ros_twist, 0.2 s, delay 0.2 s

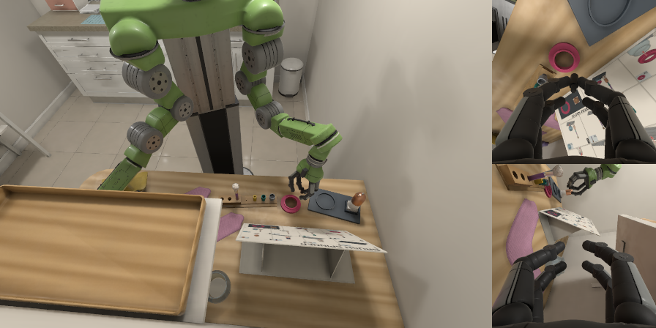R 417 -290 973, 45 89 -9, 16 2 99, 25, tips 18 -21 146, 18 21 147, -18 21 147, -18 -21 146. L 458 223 947, 14 -24 -96, 93 35 5, 7, tips 18 11 147, 18 -12 148, -18 -21 146, -18 22 147. Base. Camera 795 -89 1706, -57 16 -81, 31 95 -3

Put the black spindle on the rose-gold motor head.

right_twist: {linear: {x: 0.000, y: 0.000, z: 0.000}, angular: {x: 0.00, y: 0.00, z: 0.00}}
right_gripper: {position: 0.025}
right_thumb: {thumb_x: 0.000, thumb_y: 0.000, thumb_z: 0.000}
right_index: {index_x: 0.000, index_y: 0.000, index_z: 0.000}
right_middle: {middle_x: 0.000, middle_y: 0.000, middle_z: 0.000}
right_ring: {ring_x: 0.000, ring_y: 0.000, ring_z: 0.000}
left_twist: {linear: {x: 0.120, y: 0.251, z: 0.062}, angular: {x: -0.08, y: -0.01, z: 0.85}}
left_gripper: {position: 0.000}
left_thumb: {thumb_x: 0.000, thumb_y: 0.000, thumb_z: 0.000}
left_index: {index_x: 0.000, index_y: 0.000, index_z: 0.000}
left_middle: {middle_x: 0.000, middle_y: 0.000, middle_z: 0.000}
left_ring: {ring_x: 0.000, ring_y: 0.000, ring_z: 0.000}
cmd_vel: {linear: {x: 0.000, y: 0.000}, angular: {z: 0.00}}
